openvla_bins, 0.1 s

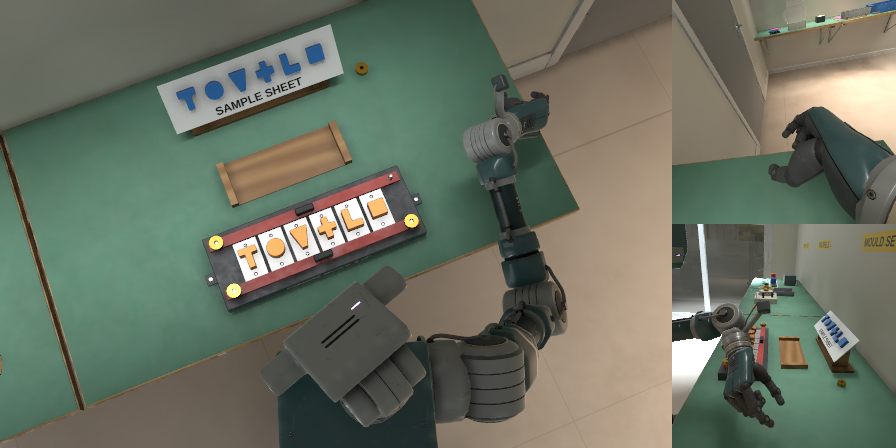R 378 -263 1494, -2 -49 87, 100 -3 1, 31, tips 15 15 124, 15 78 125, 6 43 74, -10 40 66, -22 39 60. Base. Camera 1485, 0 -27 -96

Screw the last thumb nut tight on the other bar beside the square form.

108 122 132 127 125 115 82 128 128 128 128 128 128 128 128 128 128 128 128 128 128 128 128 128 128
